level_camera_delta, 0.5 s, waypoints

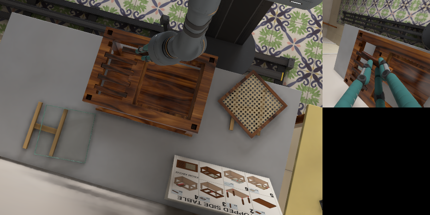R -65 1031 353, -47 85 22, 65 17 74, 21. Base. Camera 1350, 0 99 15, 100 0 0

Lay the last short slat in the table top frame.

R440519537500499501479 B500500500
